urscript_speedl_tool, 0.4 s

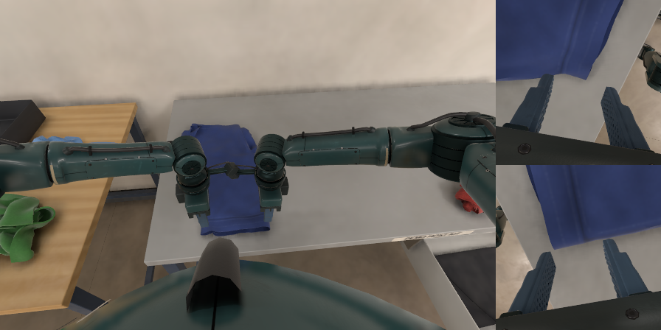R 50 552 333, 1 100 -1, -5 1 100, 50. L -113 537 310, 1 100 -1, 18 -1 -98, 50. Base. Head -6 49. Camera 801, 0 75 66, 100 0 0

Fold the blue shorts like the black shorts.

speedl(in_tool([0.033, 0.016, 0.062, -0.02, 0.01, -0.13]), a=5) # right
rq_move(140) # right
speedl(in_tool([0.087, -0.025, 0.099, 0.01, 0.02, 0.18]), a=5) # left
rq_move(139) # left
set_base([0.000, 0.000, 0.000])
set_head([0.00, 0.00])
